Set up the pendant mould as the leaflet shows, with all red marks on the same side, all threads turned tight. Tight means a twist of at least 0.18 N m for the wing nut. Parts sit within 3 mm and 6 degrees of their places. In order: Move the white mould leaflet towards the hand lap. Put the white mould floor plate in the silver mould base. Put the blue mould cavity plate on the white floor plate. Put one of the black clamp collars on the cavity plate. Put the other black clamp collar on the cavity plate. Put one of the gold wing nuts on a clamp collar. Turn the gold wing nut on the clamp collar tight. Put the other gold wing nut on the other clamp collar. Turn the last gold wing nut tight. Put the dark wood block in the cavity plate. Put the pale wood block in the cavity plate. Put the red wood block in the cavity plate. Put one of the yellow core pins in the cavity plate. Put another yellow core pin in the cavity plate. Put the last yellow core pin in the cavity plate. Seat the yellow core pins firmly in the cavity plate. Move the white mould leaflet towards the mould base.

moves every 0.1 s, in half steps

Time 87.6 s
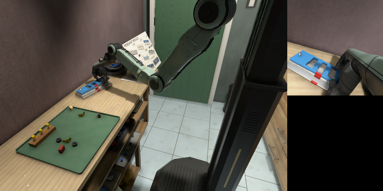C532 R420632510489598486422500563024t521521631i524575630m508552590r487548579e516604451

Ri501495500
Ri501495500
Ri501495500
Ri500495500
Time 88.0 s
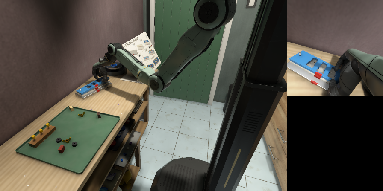C532 R420632510489598486422500563021t521521631i525569631m508552590r487548579e516604451

Ri500495500
Ri500495500
Rt500503498i500499499
Rt501508496i501496497m500500498r500500498
